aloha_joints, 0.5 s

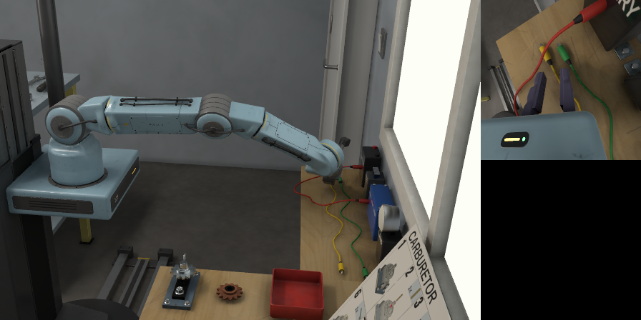R joints 5 79 23 42 18 59 69, 809 169 39, 23 73 -64, 95 -30 0, 24. Torso joints 531. Base. Camera 663 -1410 799, -8 91 -42, 99 10 2
[0.088, 1.386, 0.406, 0.733, 0.316, 1.025, 1.198, 0.33, 0.531, 0.000, 0.000, 0.000]

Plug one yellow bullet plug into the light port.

[0.058, 1.415, 0.403, 0.698, 0.320, 1.017, 1.210, 0.33, 0.531, 0.000, 0.000, 0.000]
